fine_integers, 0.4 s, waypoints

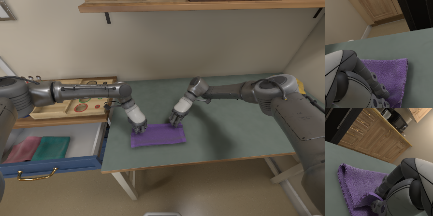R 584 -76 812, -15 26 -95, -73 62 28, 0, tips 19 50 132, 23 62 136, 6 60 135, -11 55 131. L 544 131 806, 5 6 -100, 65 75 7, 2, tips 16 -37 136, 25 -54 136, 6 -56 136, -12 -55 132. Base. Head 0 46. Camera 137 0 1401, 69 0 -72, 0 -100 0
58371,-7578,81169,12735,-27986,-4683,0,1870,5013,13159,2312,6173,13589,561,6019,13470,-1125,5468,13125,54430,13084,80554,10911,29203,1088,160,1616,-3700,13578,2497,-5409,13560,635,-5552,13626,-1167,-5505,13247,0,0,0,12,8010

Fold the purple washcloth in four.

58414,-7675,81187,12714,-27986,-4653,0,2169,7910,11459,2124,3779,12469,614,4957,12928,-1126,5481,13133,54742,13784,80411,9390,30045,-11,0,1721,-4276,13426,2525,-6107,13595,648,-5819,13528,-1176,-5857,13146,-3,-2,-1,16,8004
